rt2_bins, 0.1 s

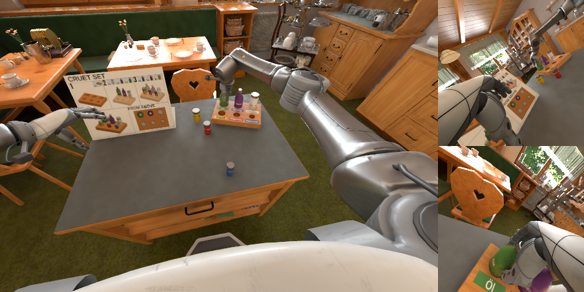R 863 -169 892, 2 -1 -100, 94 -33 2, 47, tips 13 19 134, 25 82 135, 6 81 135, -11 76 132. L 554 360 1004, 35 -24 -90, -75 51 -43, 104, tips 9 10 133, 25 -113 134, 6 -113 135, -11 -113 131. Base. Camera 130 -11 1383, 61 -10 -79, -17 -99 0

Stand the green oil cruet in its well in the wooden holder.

0 128 128 128 128 128 128 173 127 119 129 129 133 129 128 131 129 128 128 128 128 128 128 128 128 128 0 128 128 128 128 128 128 128 128 128 128 128 128 128 128 128
